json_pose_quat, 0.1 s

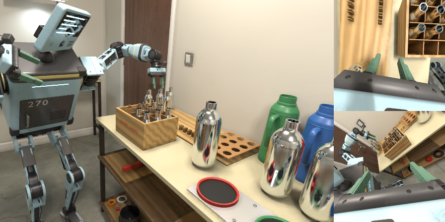R 437 -123 392, -6 88 -48, 84 -21 -50, 110. L 327 593 240, 37 -11 -92, -28 -96 0, 48. Base. Camera 1337 -351 542, -66 68 -32, 70 71 8
{"right": {"position": [0.437, -0.123, 0.392], "rotation": [0.461, -0.747, -0.425, -0.221], "gripper": 0.110}, "left": {"position": [0.327, 0.593, 0.240], "rotation": [0.029, 0.971, -0.137, 0.193], "gripper": 0.048}, "base": [0.000, 0.000, 0.000]}

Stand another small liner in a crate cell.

{"left": {"position": [0.304, 0.657, 0.243], "rotation": [0.025, 0.975, -0.125, 0.184]}}
